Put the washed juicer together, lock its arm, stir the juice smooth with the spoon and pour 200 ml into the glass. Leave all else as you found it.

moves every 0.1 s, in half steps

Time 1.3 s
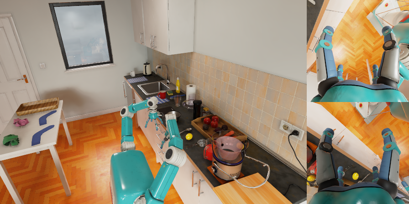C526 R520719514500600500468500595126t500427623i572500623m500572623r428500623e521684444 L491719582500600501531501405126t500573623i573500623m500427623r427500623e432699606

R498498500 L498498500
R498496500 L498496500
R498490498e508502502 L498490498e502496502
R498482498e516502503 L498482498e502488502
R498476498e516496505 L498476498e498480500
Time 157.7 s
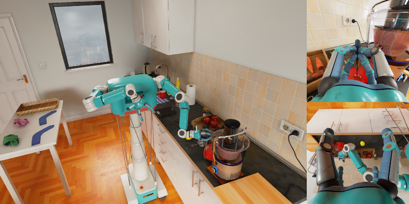C526 R479667546541590515535469588126t500427623i572500623m500572623r428500623e387640536 L598716534594490468472426439009t500510621i513500623m500488622r492500620e552667598

L509496521506500496500
L501494524508500498500
L491494521506500502500
L487496517504500504500
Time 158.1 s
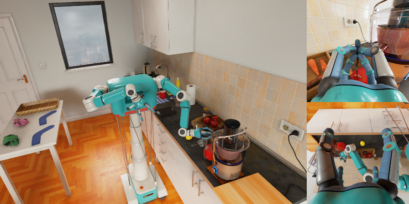C526 R479667546541590515535469588126t500427623i572500623m500572623r428500623e387640536 L598716538594491468471430435009t500510621i513500623m500488622r492500620e555664599

L483496511502500506500
L480494505500500508500
L486494503
L494496502500498502500
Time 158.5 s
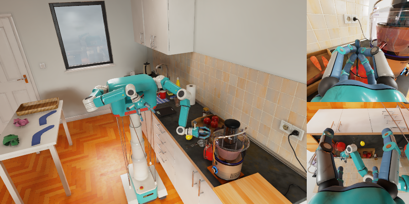C526 R479667546541590515535469588126t500427623i572500623m500572623r428500623e387640536 L595715539594495467474429435009t500510621i513500623m500488622r492500620e556661600

hold
L500496502500500500500
hold
hold
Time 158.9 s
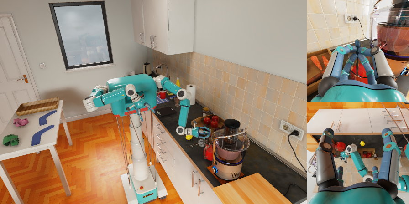C526 R479667546541590515535469588126t500427623i572500623m500572623r428500623e387640536 L595715539595496468474429434009t500510621i513500623m500488622r492500620e556661599

hold
L494496496498500502500
L487496489494500506500
L489496483492500504500
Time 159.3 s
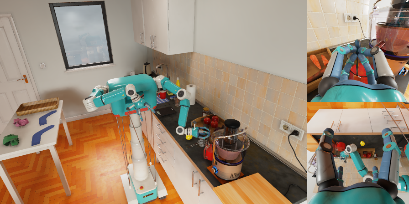C526 R479667546541590515535469588126t500427623i572500623m500572623r428500623e387640536 L594715538595497468476427436009t500510621i513500623m500488622r492500620e555661599

L497498482492500502500
L505500484494500498500
L513500485494500494500
L517498491496500492500
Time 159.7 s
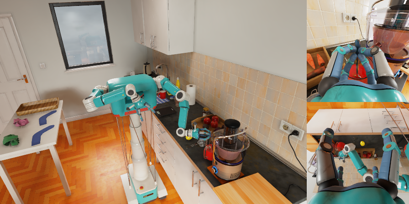C526 R479667546541590515535469588126t500427623i572500623m500572623r428500623e387640536 L595715534595494468475424439009t500510621i513500623m500488622r492500620e552665598

L518498499500500492500
L517498509504500492500
L513498515506500492500
L507496522506500496500
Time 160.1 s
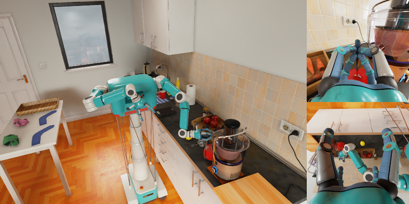C526 R479667546541590515535469588126t500427623i572500623m500572623r428500623e387640536 L599716534594489468471427438009t500510621i513500623m500488622r492500620e552667598

L501496524508500498500
L493494520506500502500
L487494519504500506500
L483494511502500508500
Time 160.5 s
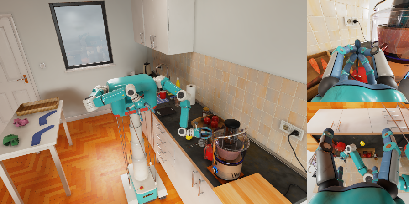C526 R479667546541590515535469588126t500427623i572500623m500572623r428500623e387640536 L598716539594492468472430435009t500510621i513500623m500488622r492500620e555663600

L480494505500500508500
L480494497498500508500
L483496489494500506500
L491498483492500504500
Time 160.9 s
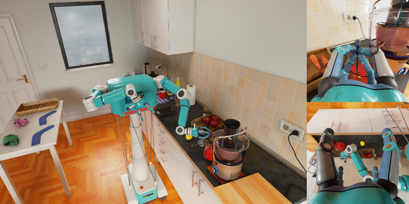C526 R479667546541590515535469588126t500427623i572500623m500572623r428500623e387640536 L594715538594497467475427436009t500510621i513500623m500488622r492500620e555661599

L499498482492498502500
L505498484494500498500
L511498485494500494500
L516498493496500492500
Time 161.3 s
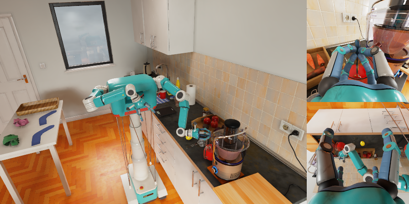C526 R479667546541590515535469588126t500427623i572500623m500572623r428500623e387640536 L595715534595494468475424439009t500510621i513500623m500488622r492500620e552665598

L518500499500500492500
L518498507504500492500
L515496515506500492500
L507496522506500496500
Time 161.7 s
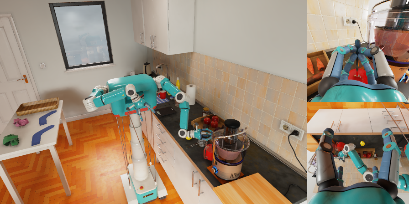C526 R479667546541590515535469588126t500427623i572500623m500572623r428500623e387640536 L599716535594489468471427438009t500510621i513500623m500488622r492500620e553667599

L501496524508500500500
L493496520508500502500
L487494517504500504500
L481494511502500506500
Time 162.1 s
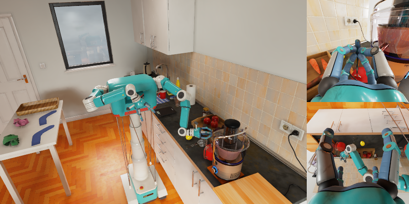C526 R479667546541590515535469588126t500427623i572500623m500572623r428500623e387640536 L598716539594492467471430435009t500510621i513500623m500488622r492500620e555663600

L478494505500500508500
L482494497496500508500
L485496489494500508500
L491498485492498504500
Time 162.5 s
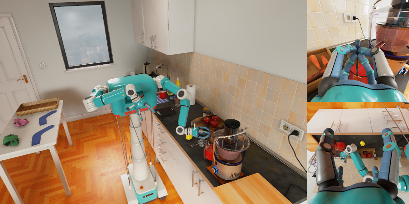C526 R479667546541590515535469588126t500427623i572500623m500572623r428500623e387640536 L594715538594497467476427436009t500510621i513500623m500488622r492500620e555661599

L497498482492498500500
L505500484494500498500
L511498485494502496500
L516498493496500492500
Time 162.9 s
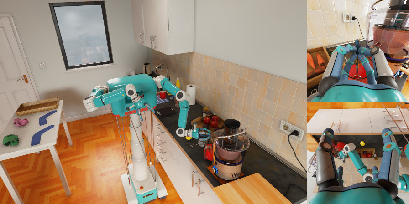C526 R479667546541590515535469588126t500427623i572500623m500572623r428500623e387640536 L595715534595495468475424440009t500510621i513500623m500488622r492500620e553665598

L518498499499500490500
L516498507504500492500
L515498515506500494500
L509498521508500496500
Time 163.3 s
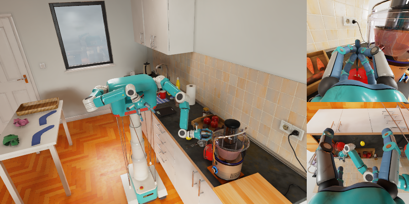C526 R479667546541590515535469588126t500427623i572500623m500572623r428500623e387640536 L598716535594489468471427438009t500510621i513500623m500488622r492500620e553667599

L501496522508500498500
L491494521506500502500e508478502
L487494519504500506500
L483494511502500508500
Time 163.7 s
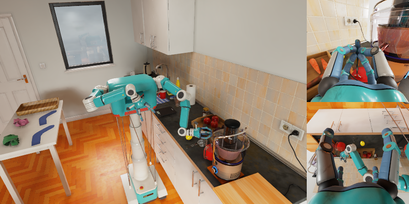C526 R479667546541590515535469588126t500427623i572500623m500572623r428500623e387639536 L598716539594492467471430434009t500510621i513500623m500488622r492500620e555663600

L480494505500500508500
L486494503
hold
hold
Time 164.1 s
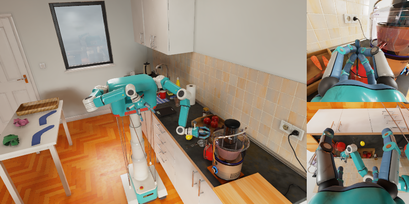C526 R479667546541590515535469588126t500427623i572500623m500572623r428500623e387640536 L595715539594496467474429434009t500510621i513500623m500488622r492500620e556661599

hold
hold
hold
hold
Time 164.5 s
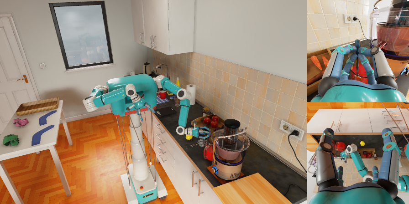C526 R479667546541590515535469588126t500427623i572500623m500572623r428500623e387640536 L595715539594496467474429434009t500510621i513500623m500488622r492500620e556661599

hold
L496496494498500504500
L491496487494500506500
L491496483492500504500
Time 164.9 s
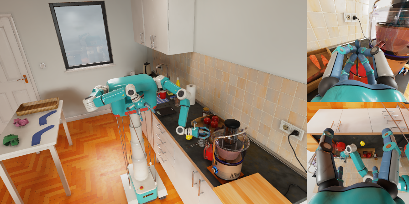C526 R479667546541590515535469588126t500427623i572500623m500572623r428500623e387640536 L594715538595497468476427436009t500510621i513500623m500488622r492500620e555661599

L497498482492500500500
L505498484492500498500
L511498485494500494500
L515498491498500492500
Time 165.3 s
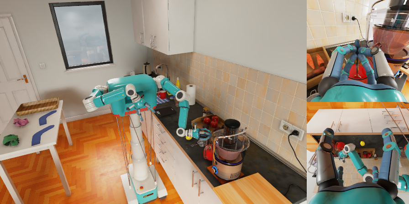C526 R479667546541590515535469588126t500427623i572500623m500572623r428500623e387639536 L595715534595494468475424440009t500510621i513500623m500488622r492500620e552665598

L518498499500500492500
L519498509502500492500
L515498515506500492500
L509496521508500496500
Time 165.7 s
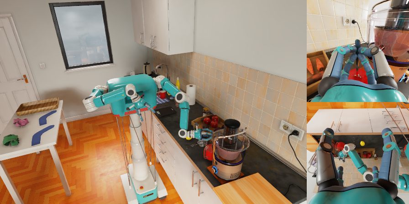C526 R479667546541590515535469588126t500427623i572500623m500572623r428500623e387640536 L599716534594489468470427438009t500510621i513500623m500488622r492500620e552667598

L501496524508500498500
L493494520506500502500
L485494517504500506500
L481494511502498508500
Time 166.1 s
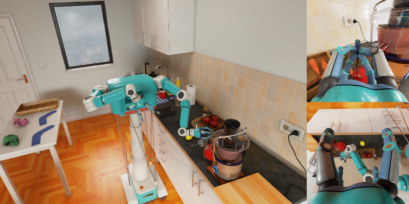C526 R479667546541590515535469588126t500427623i572500623m500572623r428500623e387640536 L598715539594492467471430435009t500510621i513500623m500488622r492500620e555663600

L480494505500498508500
L488486503
L496476502
L500464500498500500500
